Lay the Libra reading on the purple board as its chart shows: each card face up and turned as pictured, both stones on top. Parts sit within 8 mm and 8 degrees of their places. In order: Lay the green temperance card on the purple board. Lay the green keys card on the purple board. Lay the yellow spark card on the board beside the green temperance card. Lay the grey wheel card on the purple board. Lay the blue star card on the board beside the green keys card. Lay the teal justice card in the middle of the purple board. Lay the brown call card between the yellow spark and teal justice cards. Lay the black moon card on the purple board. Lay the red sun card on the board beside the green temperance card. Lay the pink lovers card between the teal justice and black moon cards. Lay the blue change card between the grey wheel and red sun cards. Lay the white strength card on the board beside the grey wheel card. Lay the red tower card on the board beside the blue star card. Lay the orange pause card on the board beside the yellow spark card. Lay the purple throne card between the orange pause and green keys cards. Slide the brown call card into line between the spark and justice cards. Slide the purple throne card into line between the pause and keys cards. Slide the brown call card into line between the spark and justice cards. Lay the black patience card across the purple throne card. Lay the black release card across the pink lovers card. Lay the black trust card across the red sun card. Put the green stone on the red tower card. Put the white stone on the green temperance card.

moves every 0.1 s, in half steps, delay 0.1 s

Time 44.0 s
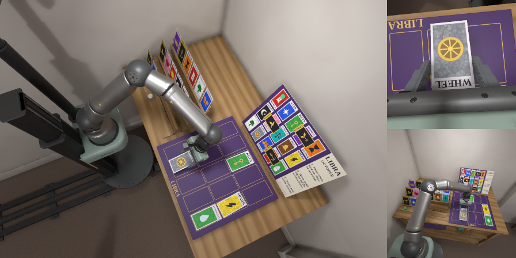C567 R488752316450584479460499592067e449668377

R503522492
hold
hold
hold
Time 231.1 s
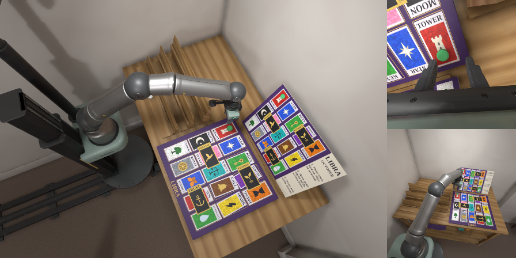C567 R534733369501600500483500599046e445662364

R439424544501494502500
R431434545501494502500
R423446547501494502500
R414458547500494500500
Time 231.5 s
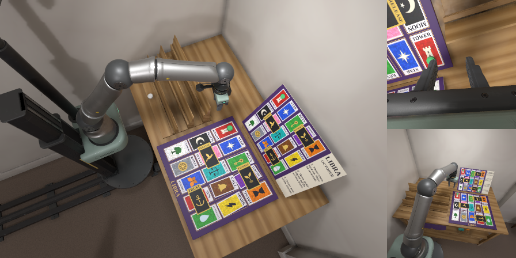C567 R519718379500600500479500598046e430650367

R409474545498494501500
R403490544499494503500
R402504540501494502500
R402516536500494500500
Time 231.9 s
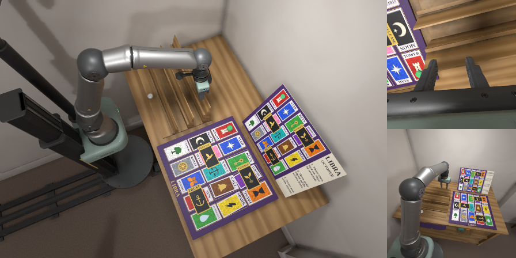C567 R498716388500600500474500597046e411640368

R403526535500494500500
R405534534501494502500
R406536531501494502500
R406540531500494500500
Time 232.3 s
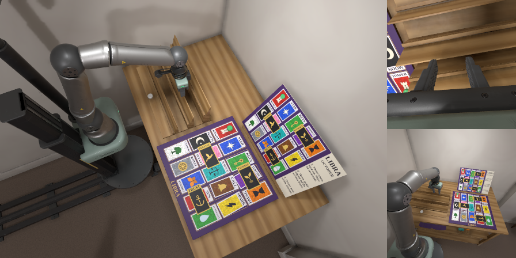C567 R476723396500600500469500595046e395635367

R406542531500494500500
R406542531501494502500
R409544532501494502500
R409548532500494500500
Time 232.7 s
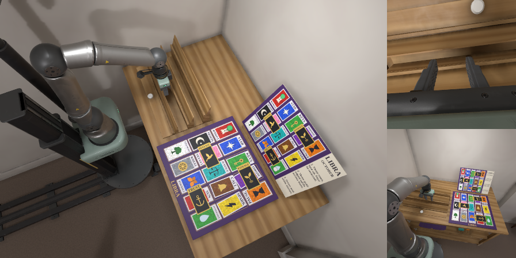C567 R455732402500600500465500594046e383633365

R413550532500494500500
R423554529
R438558524501498502500
R465550515
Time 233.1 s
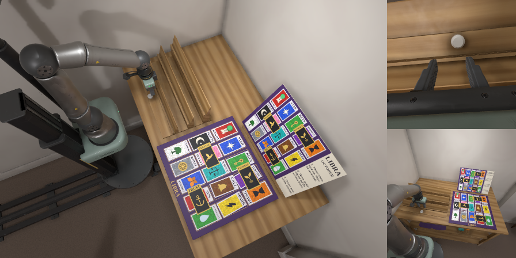C567 R440743408501600500462500593046e379633364

R487540506
R498522501
hold
hold
